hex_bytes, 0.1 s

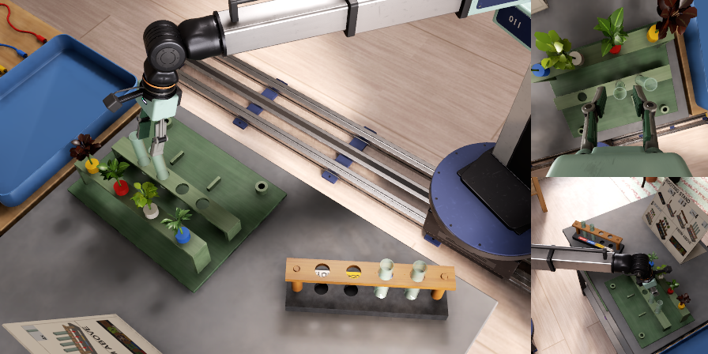R -287 991 766, -29 93 -21, -58 0 81, 44. Base. Camera 1164, -4 83 56, 100 5 0

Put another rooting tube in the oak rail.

7EB7FF8368008008008B6800800800
